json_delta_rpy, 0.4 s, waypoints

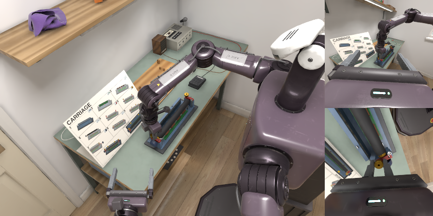R 534 -26 95, 0 0 -100, -84 55 0, 25. L 442 277 334, 36 -93 -9, -93 -36 1, 110. Base. Camera 182 539 1032, 30 -59 -75, -92 -40 -5

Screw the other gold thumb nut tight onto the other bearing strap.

{"right": {"rotation": {"roll": -0.1, "pitch": -0.1, "yaw": -6.7}, "grip": 0.00}, "left": {"position": {"x": 0.4, "y": -0.8, "z": 0.3}, "rotation": {"roll": 0.1, "pitch": -0.1, "yaw": 0.0}}, "base": {"forward": 0.1, "left": 0.0, "turn_left": -0.1}}
